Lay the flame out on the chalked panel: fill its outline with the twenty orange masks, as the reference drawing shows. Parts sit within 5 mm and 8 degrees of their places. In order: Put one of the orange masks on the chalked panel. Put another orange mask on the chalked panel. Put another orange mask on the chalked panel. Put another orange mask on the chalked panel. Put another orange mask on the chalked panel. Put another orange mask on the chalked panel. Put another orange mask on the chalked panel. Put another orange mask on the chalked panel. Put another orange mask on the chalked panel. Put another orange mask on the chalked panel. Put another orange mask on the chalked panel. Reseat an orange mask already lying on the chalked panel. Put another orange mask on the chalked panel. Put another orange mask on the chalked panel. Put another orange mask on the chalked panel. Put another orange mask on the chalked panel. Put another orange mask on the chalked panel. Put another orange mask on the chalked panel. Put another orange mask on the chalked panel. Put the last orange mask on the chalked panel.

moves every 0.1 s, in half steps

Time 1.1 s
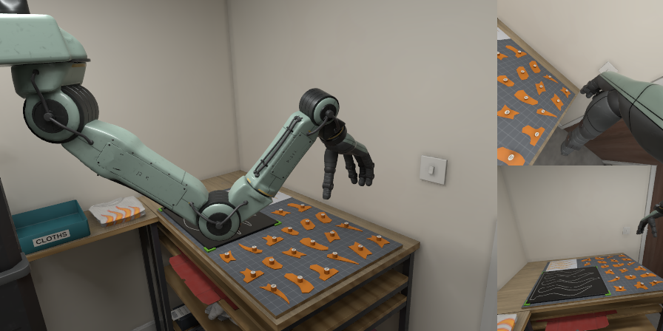C517 R556589467500600500575500566115t519487648i527625649m505626650r484626645e475591438

hold
B500500503
B500500512
B500500524
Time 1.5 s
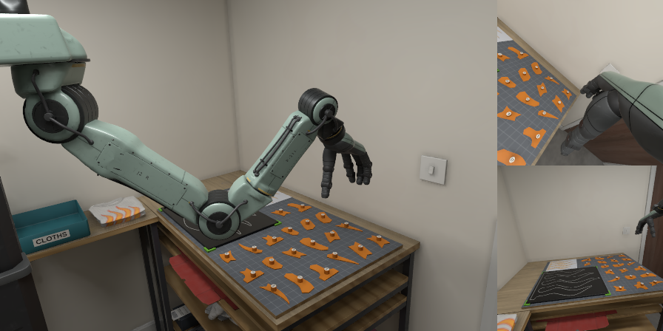C517 R555589470500600500574500568115t519487648i527625649m505626650r484626645e475591439

R499500504 B500500535
B500500544
B500500551
B500500556
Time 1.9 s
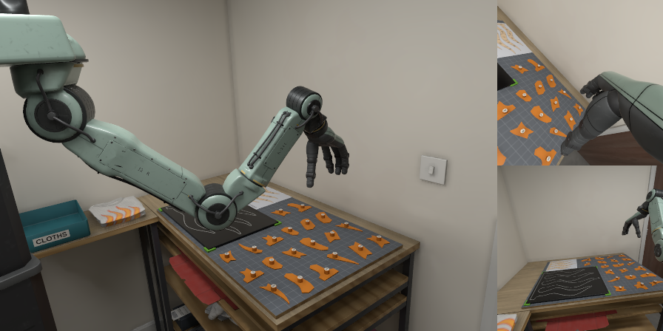C517 R546589495500600500563500577115t519487648i527625649m505626650r484626645e472591451

R498500500 B500500560
B500500560
B500500558
B500500553
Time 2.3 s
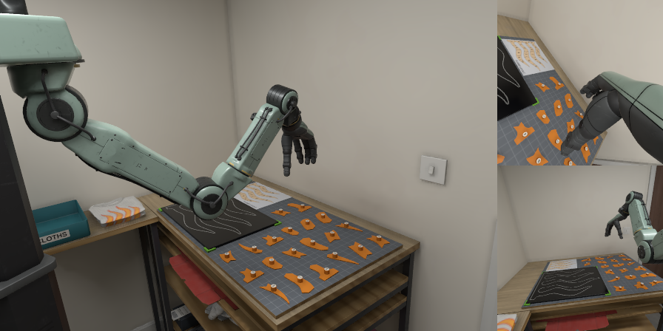C517 R529589523500600500548500588115t519487648i527625649m505626650r484626645e464591467

B500500547
B500500539
B500500529
R501498498 B500500517
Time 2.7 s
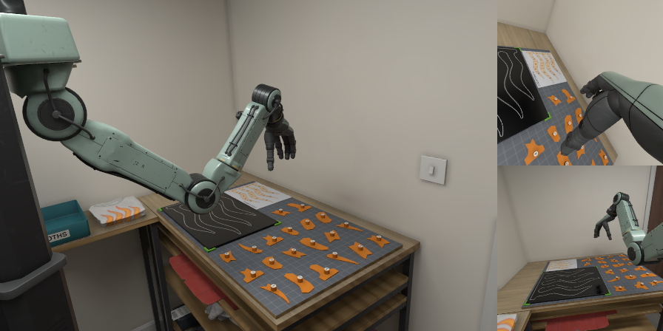C517 R517589538500600500538500592115t519487648i527625649m505626650r484626645e458591476

R503498497 B501500506
R503500497 B510500501
B524500499
B535500499
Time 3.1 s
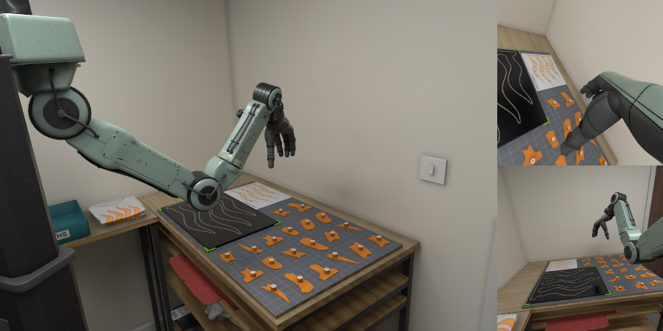C517 R519588544500600501538499592115t519487648i527625649m505626650r484626645e459591481

B537500500
B530500500
B516500500
hold
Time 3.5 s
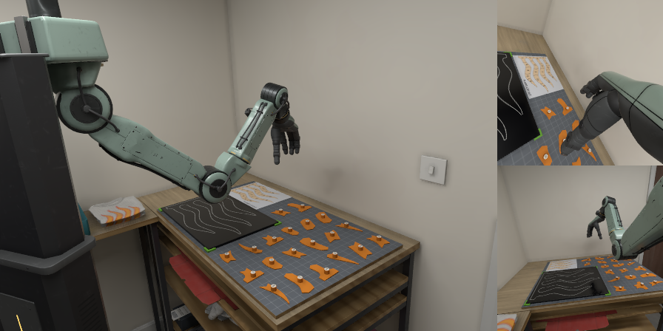C517 R524590556500600499538501593115t519487648i527625649m505626650r484626645e464591493

hold
hold
hold
hold
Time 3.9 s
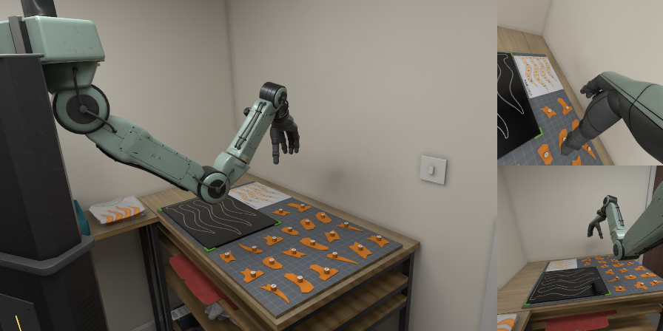C517 R524589555500600500538500592115t519487648i527625649m505626650r484626645e464591493

hold
hold
hold
hold
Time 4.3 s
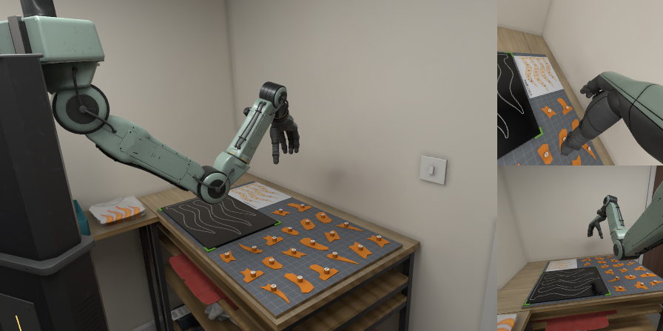C517 R523589554500600500538500593115t519487648i527625649m505626650r484626645e464591493

hold
Ri499500500m500497500
Ri497500500m500477497r500485501
Ri495500500m501444479r500454492
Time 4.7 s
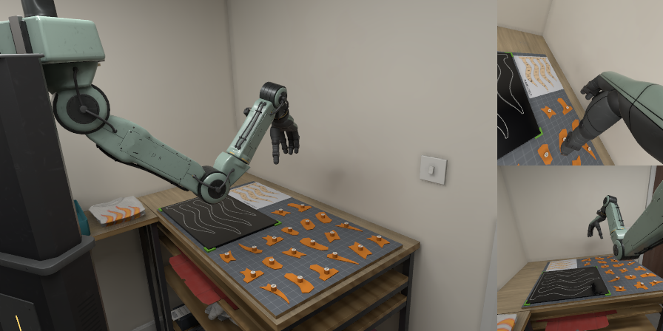C517 R523589554500600500538500593112t519487648i525625649m505611649r484617646e464591493

Ri494500499m502434451r502428461
Rm502454446r503440441
Ri497502499m502482462r503470448
hold
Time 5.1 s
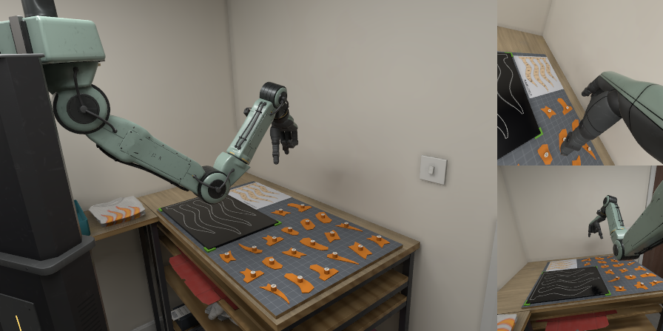C517 R524589554500600500538500592081t520487647i520621650m507553594r486548591e464591493

Rm500499495r500499492
Rr500501495
R500506500m500500499r500501496e500506500
R500520500e500522500
